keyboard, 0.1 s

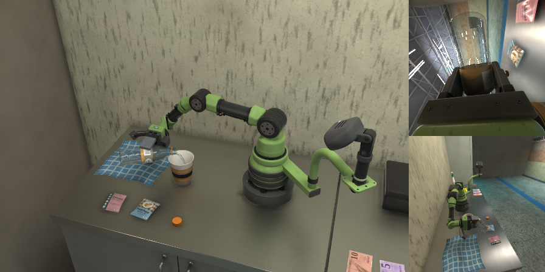R -226 852 1162, -32 8 -94, -3 99 10, 56. Camera 1867, -2 56 83, 100 3 0

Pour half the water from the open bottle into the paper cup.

> r1 x5
